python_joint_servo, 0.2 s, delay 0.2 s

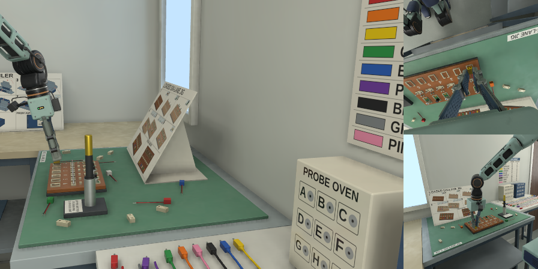R joints -21 9 26 121 -19 44 60, 359 267 65, 22 0 -98, 0 100 0, 13. Torso joints 256. Base. Camera 396 -974 374, 33 92 -20, 94 -33 3
arm.servo_j([-0.364, 0.158, 0.455, 2.110, -0.336, 0.764, 1.041])
arm.gripper.move(0.013)
torso.move(0.256)
base.move(0.000, 0.000, 0.000)

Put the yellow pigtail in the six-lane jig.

arm.servo_j([-0.368, 0.168, 0.451, 2.117, -0.349, 0.750, 1.053])
arm.gripper.move(0.006)
